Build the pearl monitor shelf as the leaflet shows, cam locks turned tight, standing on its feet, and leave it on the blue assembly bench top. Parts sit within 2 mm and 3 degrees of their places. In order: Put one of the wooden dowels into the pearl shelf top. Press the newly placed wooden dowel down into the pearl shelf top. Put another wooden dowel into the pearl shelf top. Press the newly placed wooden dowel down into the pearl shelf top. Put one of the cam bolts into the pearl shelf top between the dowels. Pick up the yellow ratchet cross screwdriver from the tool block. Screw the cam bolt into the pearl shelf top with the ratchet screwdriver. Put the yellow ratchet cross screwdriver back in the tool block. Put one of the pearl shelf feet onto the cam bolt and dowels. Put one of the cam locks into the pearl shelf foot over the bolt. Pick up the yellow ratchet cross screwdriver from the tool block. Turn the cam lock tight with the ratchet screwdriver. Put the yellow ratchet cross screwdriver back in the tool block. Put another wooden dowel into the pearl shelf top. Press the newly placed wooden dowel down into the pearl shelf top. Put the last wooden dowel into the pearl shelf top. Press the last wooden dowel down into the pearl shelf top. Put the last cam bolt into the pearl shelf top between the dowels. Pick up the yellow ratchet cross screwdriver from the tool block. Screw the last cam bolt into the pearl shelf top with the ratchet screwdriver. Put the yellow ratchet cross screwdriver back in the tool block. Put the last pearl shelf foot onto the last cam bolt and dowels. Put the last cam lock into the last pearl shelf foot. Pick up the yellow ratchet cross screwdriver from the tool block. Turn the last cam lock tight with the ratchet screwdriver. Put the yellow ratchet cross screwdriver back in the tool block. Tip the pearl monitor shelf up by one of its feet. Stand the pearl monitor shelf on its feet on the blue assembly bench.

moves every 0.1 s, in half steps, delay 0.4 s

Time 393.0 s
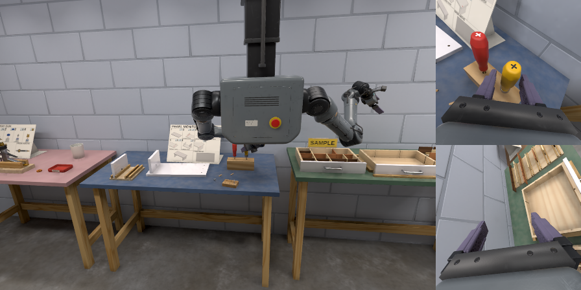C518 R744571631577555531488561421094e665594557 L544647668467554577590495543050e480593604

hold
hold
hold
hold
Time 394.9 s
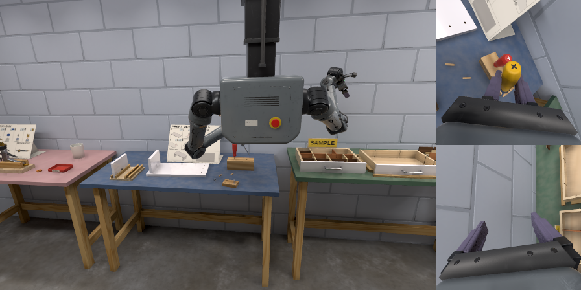C518 R705549671561554559508569428094e657584580 L530625656488576564567459562030e464612582

R398456549508482500500 L446542458498464471500
R397454546510482497500 L463532474501474481500
R394456542510480497500 L476522484501482489500
R392456537510480497500 L489512493500492494500
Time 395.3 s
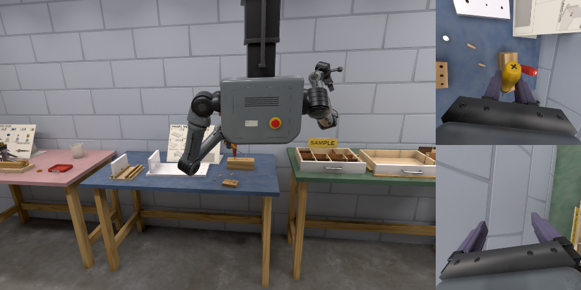C518 R683540684552550570518574435094e648580590 L513632642500582557530446578030e458623553

R390454531510482497500 L499502498501498498500
R390454524509482495500
R389456521509482495500e448484522
R388456515511482495500
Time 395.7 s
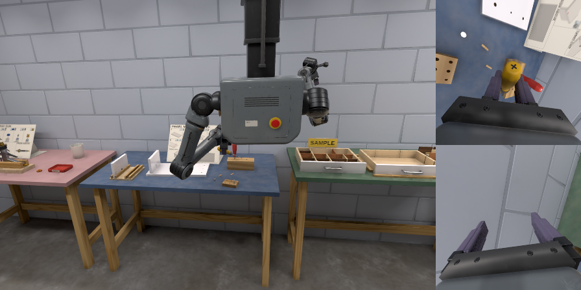C518 R660530694541544580528577443094e638576598 L506638636501582557508443582030e450622540

R388454509511482495500
R388456502508482493500
R387454498510482493500 L500500500
R387454492510482493500
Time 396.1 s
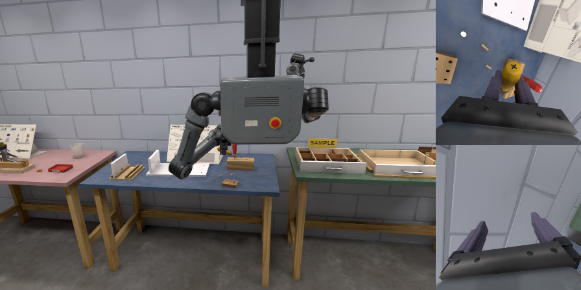C518 R635520700531536588538580453094e628572603 L506638636501582557507443582030e449621539

R388456488510482493500
R395458485510484493500e459482510
R407464484508486493500e462484507
R431472485507488496500e471488507
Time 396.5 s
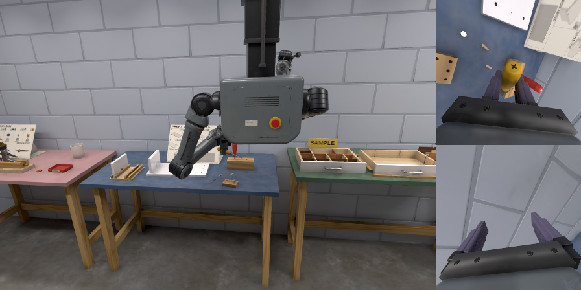C518 R610509700521528594548581465094e619569606 L506638636501582557507443582030e449621539

R455482490505492496500
R478492496
R493498498
hold
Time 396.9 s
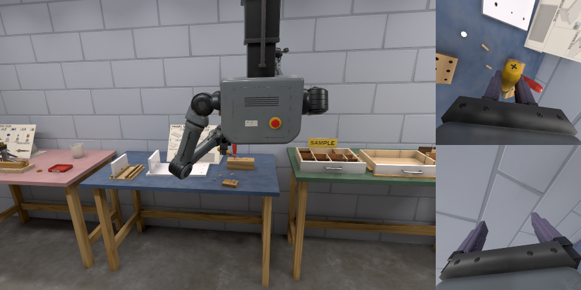C518 R588501697511521597555580477094e611565609 L506638636501582557507443582030e449621539

hold
hold
hold
B501499501
B502498506
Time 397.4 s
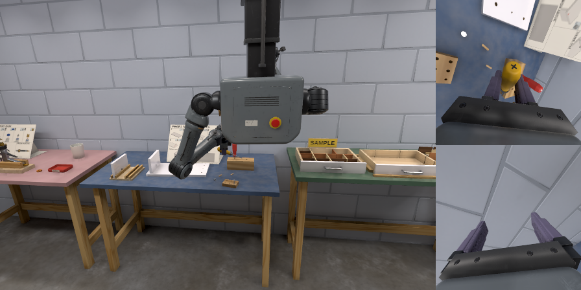C518 R584499696509519598557580479094e609564609 L506638636501582557507443582030e449621539

B504495512
B506492518
B509489524
B511487530
B513485536
B515483542
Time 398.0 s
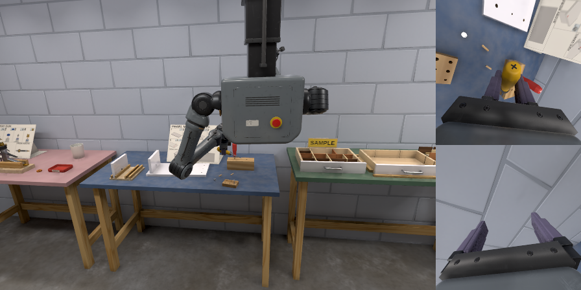C518 R582499697507519598557580480094e608564611 L505638636500582557506443582030e450621538

B517480547
B518478552
B520477557
B522475561
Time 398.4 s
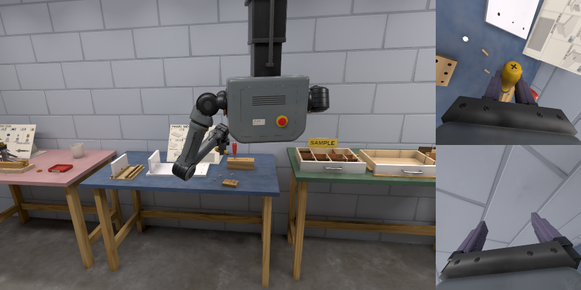C518 R572499705498519598558580486094e606564621 L501638637495582557499443582030e455621534

B524473565
B525472569
B527471572
B528469575
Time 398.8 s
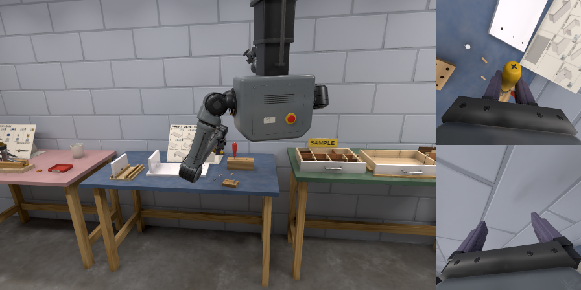C518 R552499715483519597560580495094e599564637 L493638636486582555485443581030e464621528

B529468578
B529468580
B530467581
B530466583
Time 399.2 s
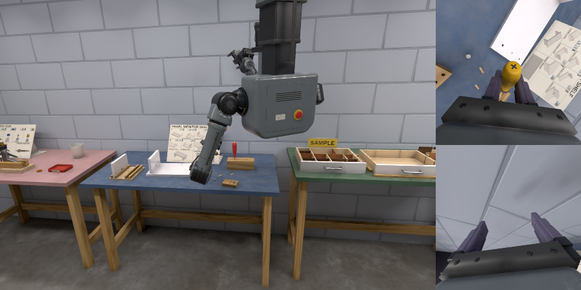C518 R524499723463519591560580508094e586564657 L482638634475582551469443576030e477621522

B531466583
R500500500 B531467583
B531467583
B530467582
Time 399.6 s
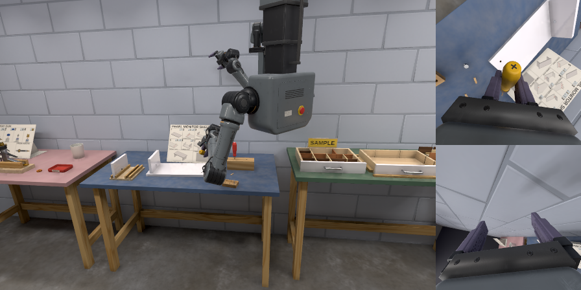C518 R490499725442519579556580522094e566564677 L471638628463582544451443566030e494621518

B530467581
B529467580
B529468578
B528470575
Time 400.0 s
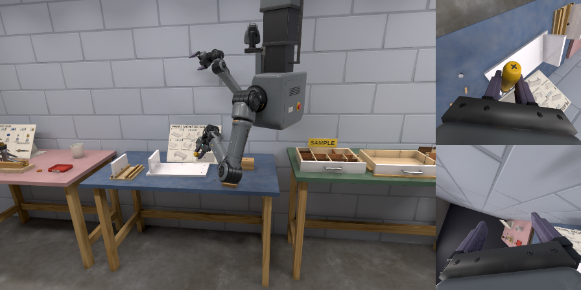C518 R455499718423519561549580536094e541564691 L462638620453582533436443551030e511621519

B526471572
B524472568
B523473564
B522475560
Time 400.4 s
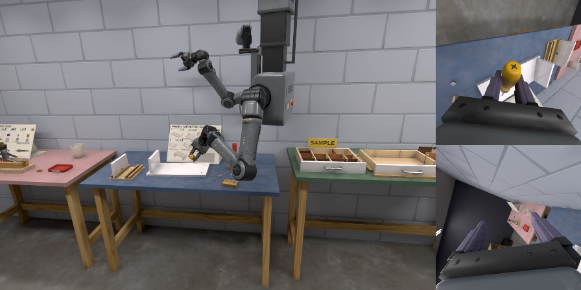C518 R424499703411519541538580547094e514564698 L455638610446582520425443534030e528621524

B521477556
B519479551
B516481546
B514483541
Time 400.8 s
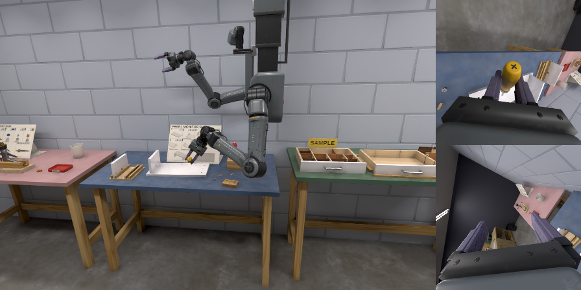C518 R401499685404519521528580554094e490564699 L451638600443582508420443517030e541621532

B512485535
B510488529
B508490524
B506492518
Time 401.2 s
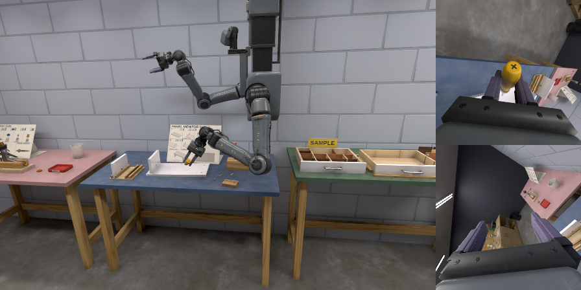C518 R386499668402519505518580557094e472564696 L449638592443582499418443504030e549621539

B504495511
B502498505
hold
hold
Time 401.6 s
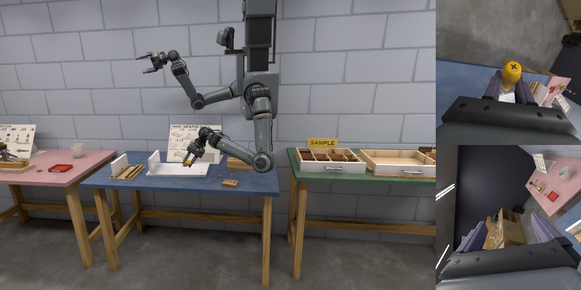C518 R379499657402519496513580559094e462564693 L449638587443582493418443496030e553621544

hold
hold
hold
hold
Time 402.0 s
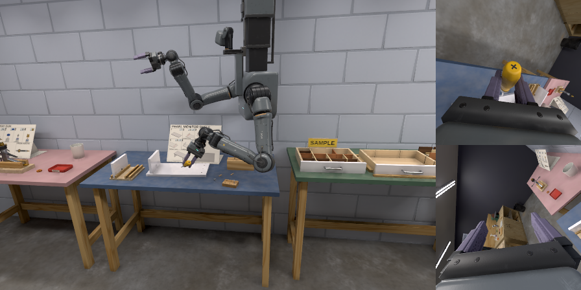C518 R378499654402519494512580559094e460564692 L449638586443582492418443495030e554621545

Le502504508
Le503506518
Le503508524
Le502510527
Le498512530
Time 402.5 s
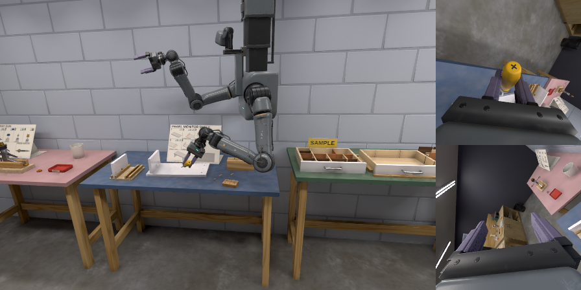C518 R378499654402519494512580559094e460564692 L449638586443582492418443495030e554621545

Le497510530
Le493510531
Le489510534
Le488510537
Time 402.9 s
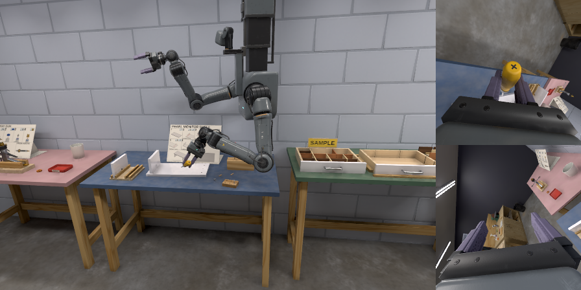C518 R378499654402519494512580559094e460564692 L449638586443582492418443495030e554622549

Le486510538
Le485510540
Le482510545
Le481508549
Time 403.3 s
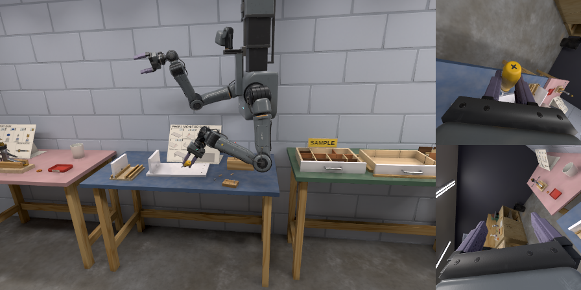C518 R378499654402519494512580559094e460564692 L449638586443582492418443495030e553624555

Le481506554
R500500500500500500460 Le482504551
R501514502497500497460 L495504512504494499500
R500536506493500492460 L491512526511486497500
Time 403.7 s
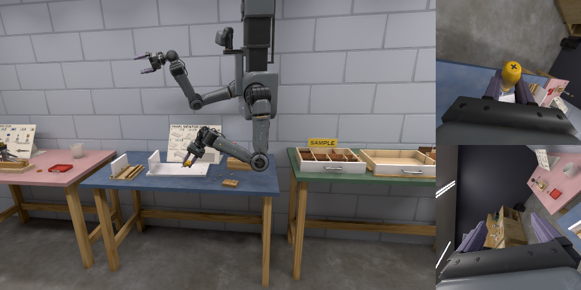C518 R378499654402519494512580559094e460564692 L449638586443582492418443495030e549626563

R499564511489500483500 L485522542519476494500
R500588515484500475460 L479528563527468492500
R499604517481500472500 L474534579537460491500
R499614519478500469500 L469538591545456491500
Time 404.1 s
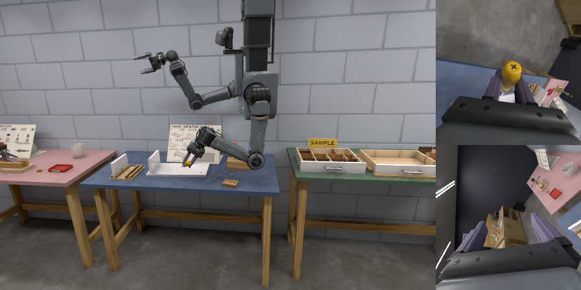C518 R378500654402520493512580558094e460564692 L449639587443582492418443492030e546627572

R501618518478500467500 L469538591547454490500
R501620518480502468500 L469536591549456489500
R501620518480504468500e524544491 L471536590551458489500
R502618520480504466500 L471534590553458490500
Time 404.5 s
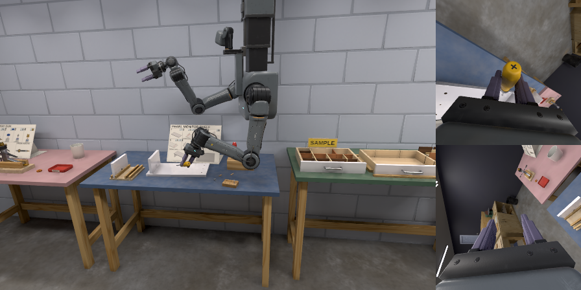C518 R378518658407535490526583549050e463574693 L444645600450587497421453462030e539626572

R501616518481504466500 L470530588555460490500
R503618518483504465500 L469528584557464487500
R504616520483506465500 L471528584559466487500e506500548
R504616520483508465500 L472526581559468487500
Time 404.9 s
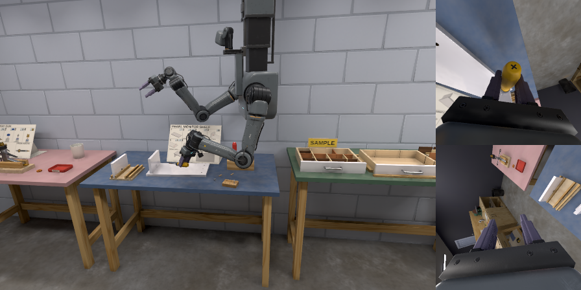C518 R378545662417554484547582534050e469586690 L438653620457589513438481424030e531625571

R504616520483508465500 L473524577560470484500
R504616520483508465500 L473524577561472482500
R504614520483508465500 L475522576561476482500e484490544
R503614518485508465500 L474518575561480482500e467488514
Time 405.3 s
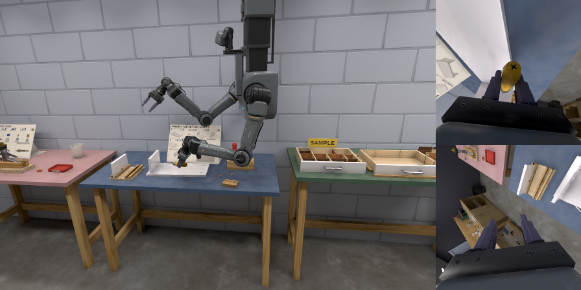C518 R379571666433571477568571521050e475593686 L431660640459583537462522410030e530625580

R503612518488508466500 L475516562557484483500e456488501
R504612520488510466500 L478512552550488485500e455484495
R506612521489510464500 L487508539538490489500e460486493
R506612519489510464500 L491504526527494492500e472488498
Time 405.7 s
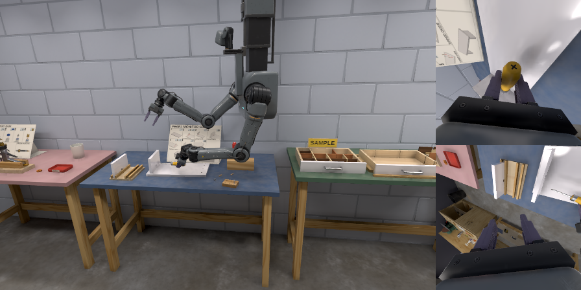C518 R380597670452583470585552508050e479597683 L426666657459566563487564424030e529623592

R504606520490510467500 L495502512515498495500
R503596518493508469500e466460519 L497498505
R504572513495506476500e467458522 L498500501502500499500
R503548510497504484500e477470520
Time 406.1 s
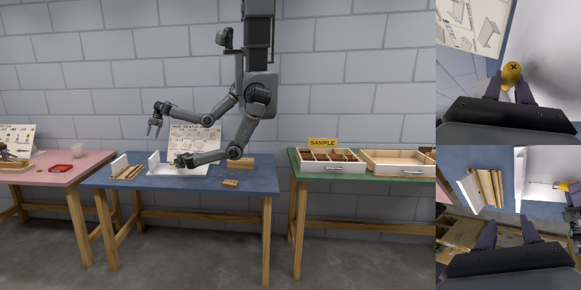C518 R381623674474590464596527498050e478595682 L421669669459545580503588452030e519620592

R501528504497502490500e487484512
R501512502e495494506
hold
hold
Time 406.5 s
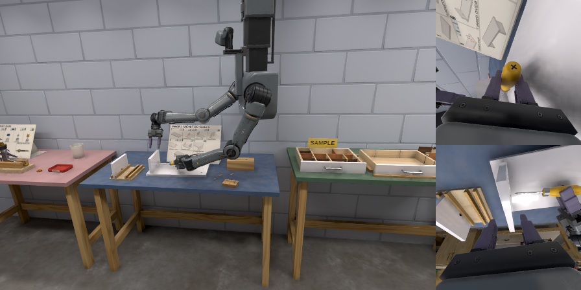C518 R382643678492591459600504491050e471587685 L420669671459540582506591459030e517619592

R500514492 L493498496499496502500
R497530482502502499500 L485498492499492502500
R495544476 L490498495
R494548475
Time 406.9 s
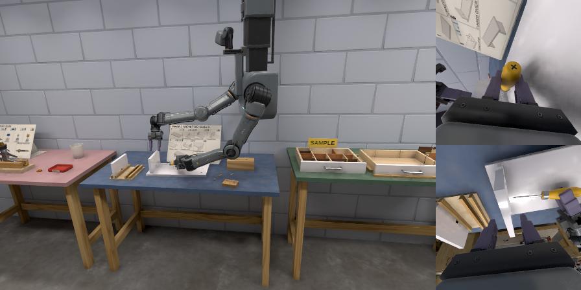C518 R382647678496590457600500490050e469585687 L420670671459540582506591459030e517619592

R496538480
R497524489501502502500
R498514494
L500500500
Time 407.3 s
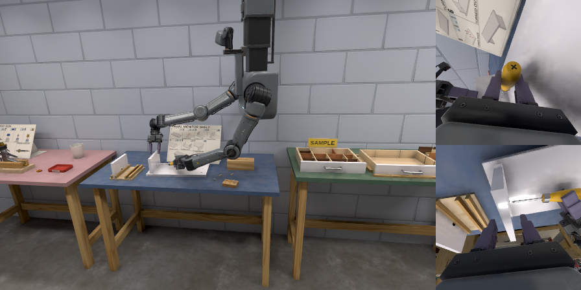C518 R381653675496591458599499489050e468583687 L419669670456540580506591458030e517619593

hold
R500498500500500500460 L498500501
R500500500500500500460
R500500500500500500460
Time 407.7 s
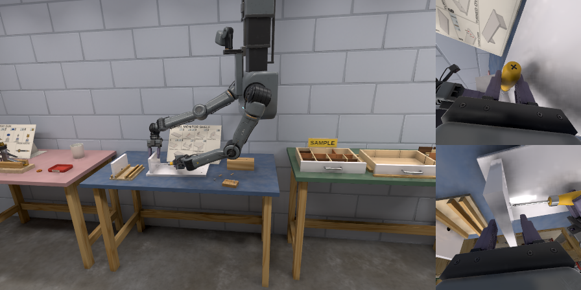C518 R381659672495591459599500489050e467582688 L418669670456540580506591458030e517619593

hold
hold
R500500500500500500462
hold
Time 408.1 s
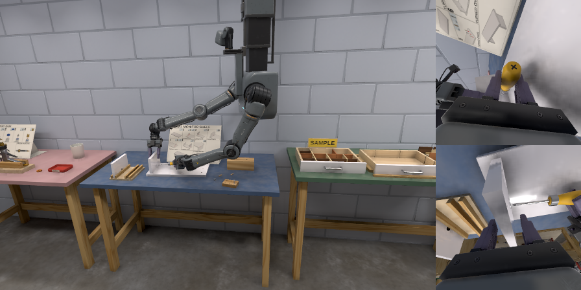C518 R381659672495591459599500489050e468582688 L418669670456540580506591458030e517619593

hold
hold
hold
L494500502500498500500
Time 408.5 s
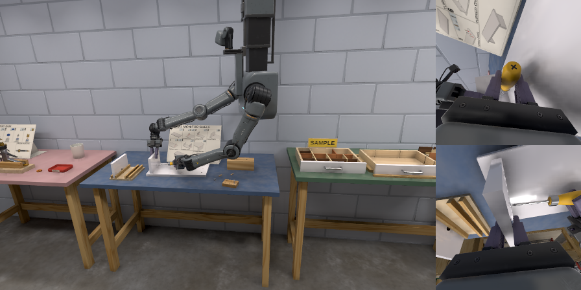C518 R381659672495591459599500489022e468582688 L418669670456540580506591458030e517619593

L488500502
L488500502
L487500500
hold
L487498500
hold
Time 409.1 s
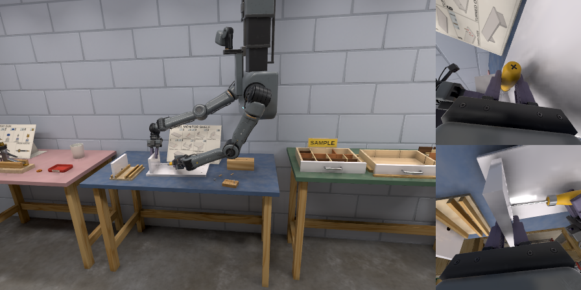C518 R381659672495591459599500489022e468582688 L417670670456540580506591458030e516618593

hold
L487502498470500505500
L486504496442502507500
L489498497433504507500
L489498497432506510500
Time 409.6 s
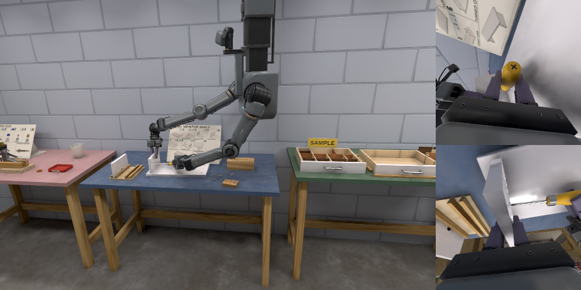C518 R381659672495591459599500489022e467581688 L417670671456540581506591459030e515618593

L488500495432506510500
L489498493432506510500
L489498493432506510500
L494498493438506508500
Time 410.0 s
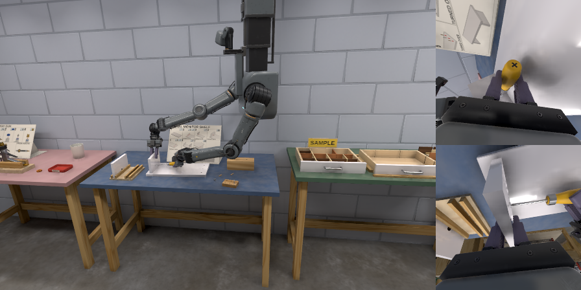C518 R380659672495591459599500489022e467581688 L417671670456563564502572430028e517618593

L494498493462504505500
L494498495490502503500
L496498499527498500500e518518482
L495498504555494496500
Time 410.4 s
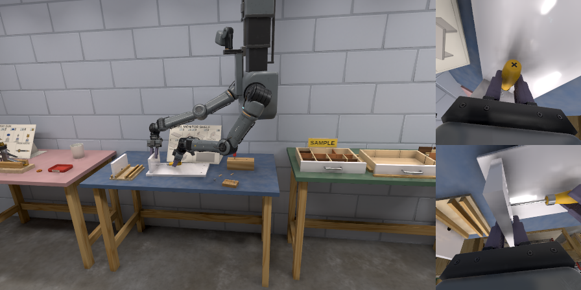C518 R380659672495591459599500489022e467581688 L416671669454585527494527404028e508614595

L494498502565492495500
L494496502567490494500
L494496502567488494500e527516492
L494494502567488493500
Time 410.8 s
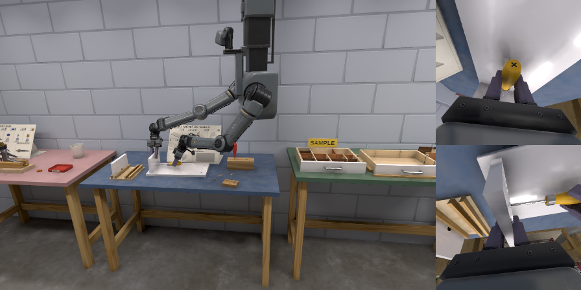C518 R380659672495591459599500489022e467582688 L416671669454586521493519402028e506612595

L494494500567490493500e498502492
L494494500564492491500
L493496498540494494500
L493498498510496497500
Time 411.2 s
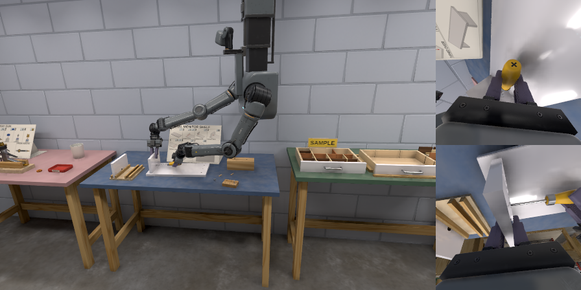C518 R381659672495591459599500489022e467581688 L416671670455568558499565424028e516618593

L493502498473500502500
L494504495445504506500
L494504495433504507500
L494502493431506508500
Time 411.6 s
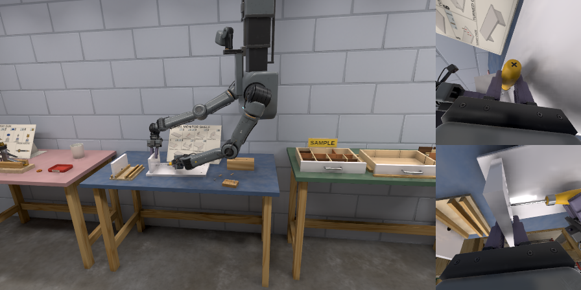C518 R381659672495591459599500489022e467581688 L416670670455540580505590458028e514618592

L494502493431506508500
L494500493431506508500
L494500493431508508500
L494500493438508508500
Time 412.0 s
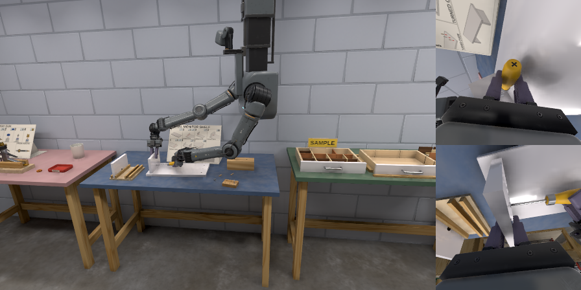C518 R381659672495591459599500489022e467581688 L416670670456563564501571430027e516618592

L494498493462504505500
L494498495487502504500
hold
hold
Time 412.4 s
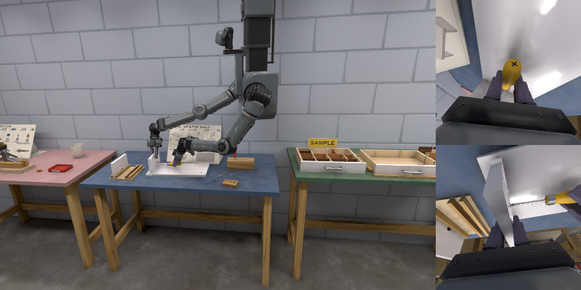C518 R381659672495591459599500489022e467581688 L416671669454585527494527404027e507613594

L490496501529496498500
L484494503557492494500e536530481
L483496499567490494500
L483496499567488494500
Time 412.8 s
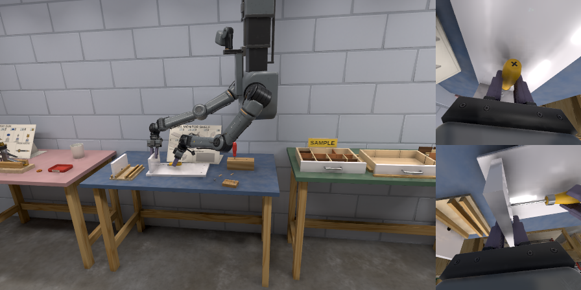C518 R381659672495591459599500489022e467582688 L416671669453587513491510401026e503610596

L485494500567488494500
L485494500567488493500
L485494500567488493500
L485494498563488494500
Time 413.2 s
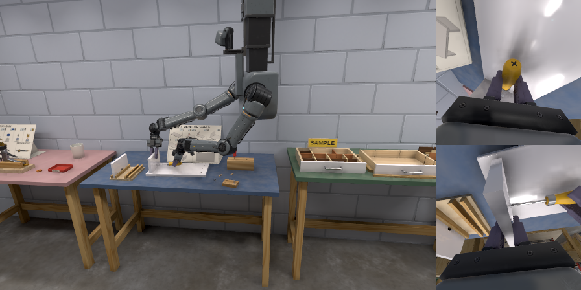C518 R380659672495591459599501489022e467581689 L416671670456580541495543410026e510615593

L485494498540490494500
L485496498510492497500
L484500496471496502500
L486502494445500506500
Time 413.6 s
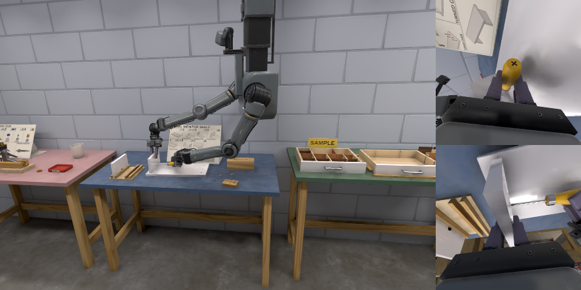C518 R380659672495591459599501489022e467581689 L416670670458553574502582443026e515618593

L485502492435502507500
L485502492432504510500
L485502492432504510500e463482494
L485500492432506510500
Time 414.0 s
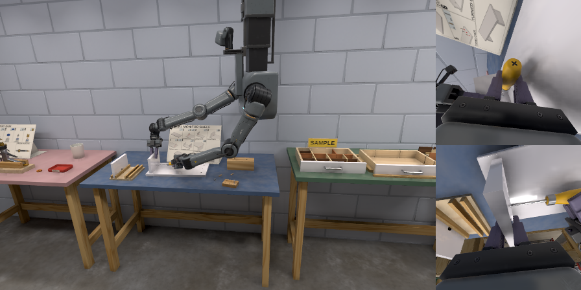C518 R380659672495591459599501489022e467581688 L416670671457547577505586450026e515618594

L486500489432506510500
L486498489436504509500
L487496491461502508500
L486496494491500505500
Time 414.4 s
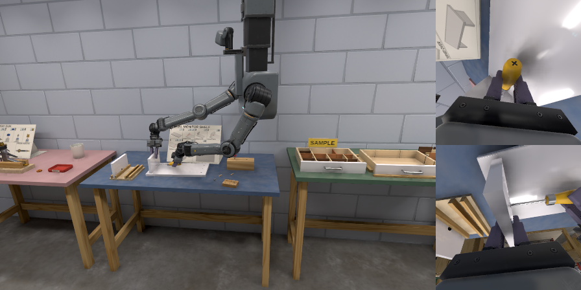C518 R380659672495591459599501489022e467581689 L416671670456577547498551414026e512616594

L487498498527496500500
L488496502555492496500
L487496500566490497500e547532484
L487496500568488496500e539524492
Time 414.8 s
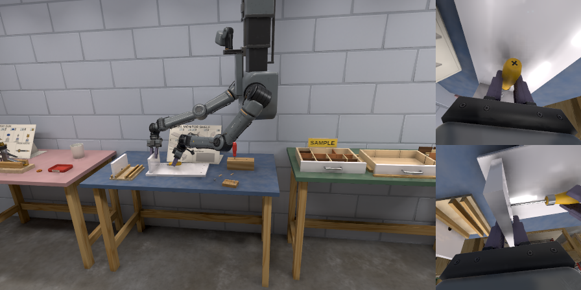C518 R380659673495591459599501488022e467581688 L415671669454588514492511401026e503610597

L487494500567486494500e529516498
L487494500567486493500e507508489
L487494500567488493500e495500489
L487494498563488494500e484494496
